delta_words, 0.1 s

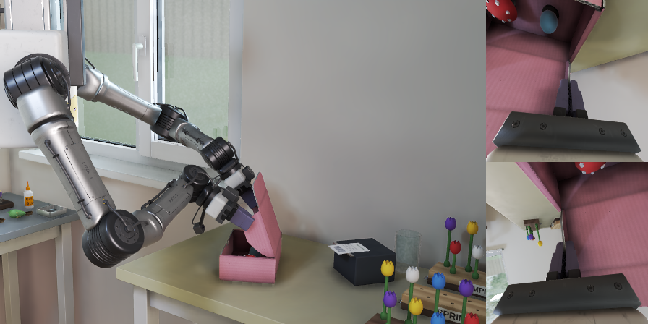R 21 479 1504, 84 53 -15, 19 -2 98, 3. L 42 478 1693, 62 78 -6, 7 2 100, 2. Base. Camera 1573, 0 21 98, 100 -2 0

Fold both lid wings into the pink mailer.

R left 11 down 10 away 2 cw 1 tipright 6 close 3 L left 11 down 16 away 1 tipnear 1 tipright 5 close 2 B500500500
